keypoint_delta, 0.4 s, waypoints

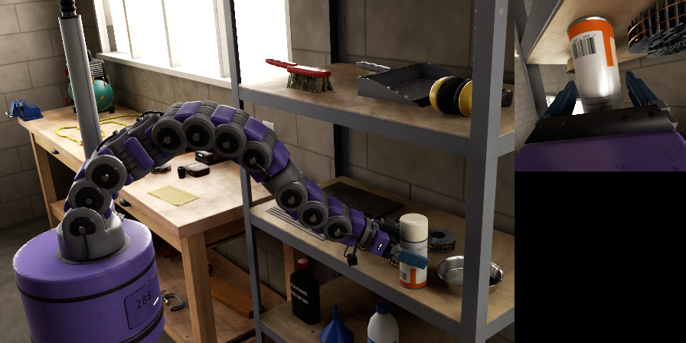R 333 684 1227, 90 44 -4, 4 0 100, 88. Base. Camera 836, -3 34 94, 100 8 0

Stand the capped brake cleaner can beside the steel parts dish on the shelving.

R487496500498504493498504506 B500500500
